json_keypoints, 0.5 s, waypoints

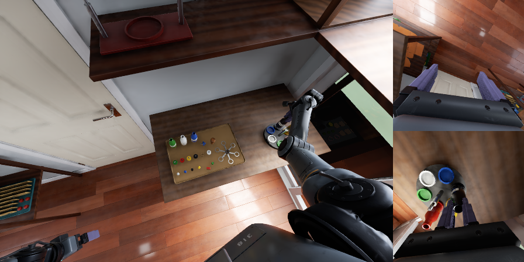R 292 -759 150, 0 0 -100, 83 -56 0, 21. L 301 438 252, 0 0 -100, 0 100 0, 94. Base. Head -31 66. Camera 211 -31 943, 35 -22 -91, -52 -85 0
{"right": {"points": [291.2, -759.5, 270.4, 274.4, -748.0, 150.3, 308.8, -771.0, 150.4]}, "left": {"points": [301.2, 438.0, 371.6, 301.2, 495.1, 251.6, 301.1, 381.1, 251.6]}, "base": [0.0, 0.0, 0.000], "head": [-0.548, 1.144]}

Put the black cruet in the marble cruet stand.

{"right": {"points": [289.9, -758.9, 261.2, 281.9, -753.2, 141.2, 298.7, -764.4, 141.2]}, "left": {"points": [301.2, 437.9, 371.6, 301.2, 495.0, 251.6, 301.1, 381.0, 251.6]}, "head": [-0.546, 1.144]}
